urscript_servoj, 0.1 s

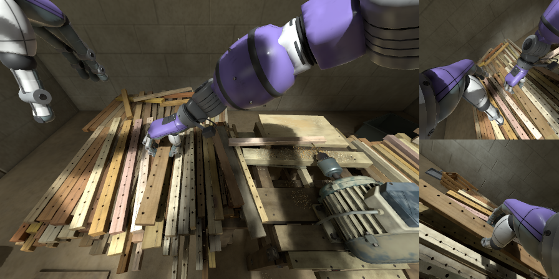R joints 163 3 -139 88 -152 -28 -103, 549 143 58, -4 24 -97, -7 97 24, 32, tips 14 23 124, 21 70 125, 4 70 125, -13 69 122. L joints 158 62 -64 131 93 -104 68, 471 194 295, 0 0 -100, -100 0 0, 96, tips 15 12 123, 21 -106 124, 4 -106 125, -13 -107 122. Torso joints 73. Camera 275 0 387, 71 0 -71, 0 -100 0
servoj([2.8404, 0.0534, -2.4232, 1.5409, -2.6584, -0.4819, -1.7938]) # right
rq_move(169) # right
set_thumb([0.014, 0.023, 0.124]) # right
set_index([0.021, 0.070, 0.125]) # right
set_middle([0.004, 0.070, 0.125]) # right
set_ring([-0.013, 0.069, 0.122]) # right
servoj([2.7592, 1.0764, -1.1104, 2.2794, 1.6174, -1.8221, 1.1791]) # left
rq_move(0) # left
set_thumb([0.015, 0.012, 0.123]) # left
set_index([0.021, -0.106, 0.124]) # left
set_middle([0.004, -0.106, 0.125]) # left
set_ring([-0.013, -0.107, 0.122]) # left
set_torso([0.073])

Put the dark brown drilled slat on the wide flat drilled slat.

servoj([2.8760, -0.0656, -2.4629, 1.4694, -2.7419, -0.5201, -1.6580]) # right
rq_move(209) # right
set_thumb([0.015, 0.057, 0.112]) # right
set_index([0.020, 0.050, 0.119]) # right
set_middle([0.005, 0.061, 0.123]) # right
set_ring([-0.012, 0.064, 0.120]) # right
